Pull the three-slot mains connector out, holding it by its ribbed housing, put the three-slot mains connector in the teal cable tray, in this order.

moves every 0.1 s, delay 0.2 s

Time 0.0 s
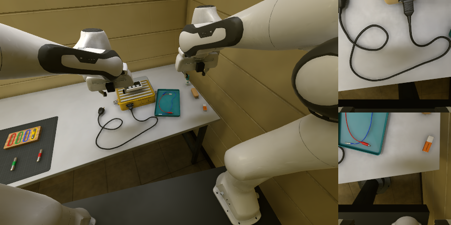C547 R533603412500600500597500523080e576526303 L433616392500600500597500523080e405527281

hold
R501498499 L501503501
R502495498 L502507503
R504488496 L504514508503499501500
R505482493 L506522513507498502491
R507477491 L508531517511497503500
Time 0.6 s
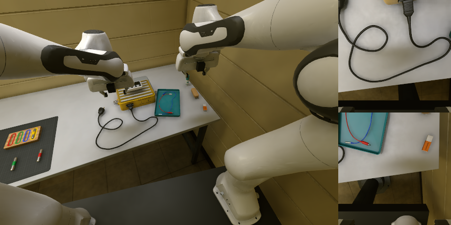C547 R533602411500600500597500523080e576526302 L434619393500600501597500523080e406528282

R507477492 L508536521514495504488
R506482494 L508539522516495505500
R504488495 L509539523517495505491
R502494497 L507539523516495505500
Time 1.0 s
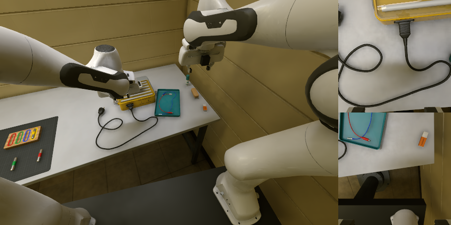C547 R536592408500600500597500523080e578527296 L437632401493598517596501529059e407530290

L505540523516496504500
L502538521514497503500
L500534517510498502500
L499525513507499502500
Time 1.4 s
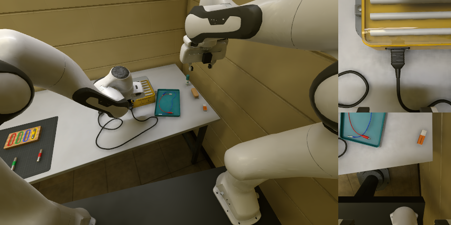C547 R537590407500600500597500523080e579527294 L440649411484591538593501536050e412536304

L498516508
L498507504
hold
L500501501
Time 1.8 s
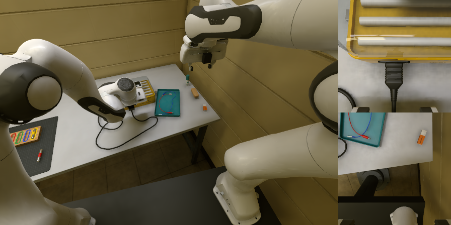C547 R537590407500600500597500523080e579527295 L439659416481587545593500538050e416542313

hold
hold
L499502501
L498507504
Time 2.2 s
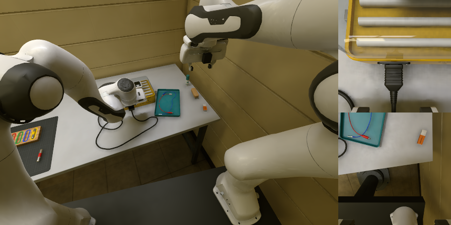C547 R537590407500600500597500523080e579527295 L439659416481587545593500538050e417543314

L496515508
L494522513500501500500
L494524513
L495520511
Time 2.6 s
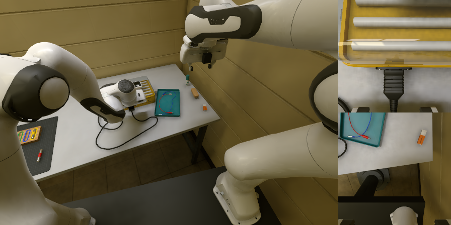C547 R537590407500600500597500523080e579527295 L438664419481587545593500538050e417545317

L497514508
L497510506
L498507503
hold
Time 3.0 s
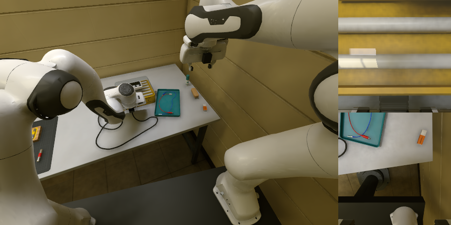C547 R537590407500600500597500523080e579527295 L436672423482587545593500537050e419552323

hold
L500499500500500500460
L500500500500500500460
L500500500500500500460
hold
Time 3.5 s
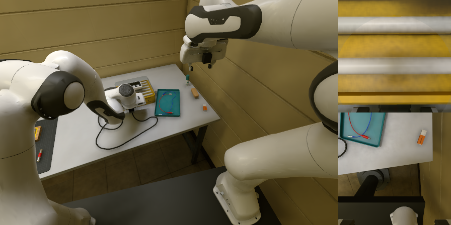C547 R537590407500600500597500523080e579527295 L436673424482587545593500537050e419553325

L500500500500500500467
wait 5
L500500499
L501500497
L502500494
L503500491
L505500488
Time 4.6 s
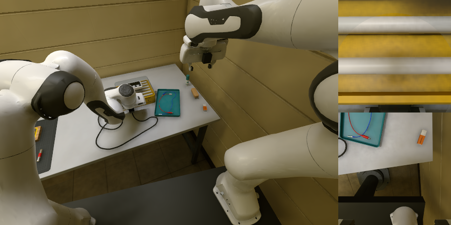C547 R537590407500600500597500523080e579527295 L436673424482587545593500537027e419553324

L506500486
L506500484
L505500486
L503499491
